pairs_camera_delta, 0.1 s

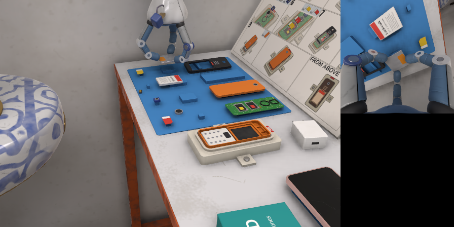R -6 -130 799, 0 86 52, -73 -36 59, 42, tips 0 -31 133, 24 13 132, -24 14 133. Camera 337, -1 -85 -52

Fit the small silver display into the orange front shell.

position x=+0 y=+0 z=+0 grip=-2 thumb thumb_x=+0 thumb_y=+1 thumb_z=+0 index index_x=-1 index_y=-2 index_z=-1 middle middle_x=+1 middle_y=-1 middle_z=-1
